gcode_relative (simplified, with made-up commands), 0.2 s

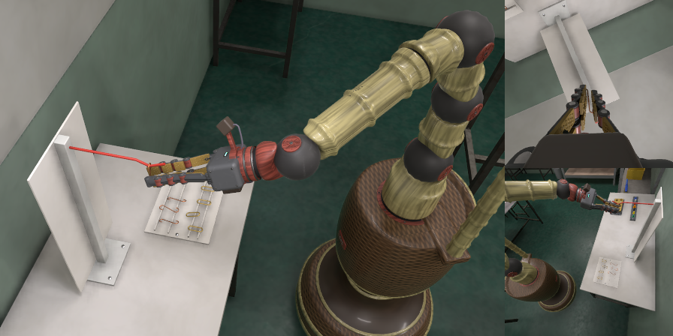R 754 141 399, 89 -26 -37, 40 85 36, 10. Base. Camera 737 744 1138, -18 -62 -76, -98 20 6

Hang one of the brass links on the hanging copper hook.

G91 G1 X-6.5 Y2.2 Z0.9
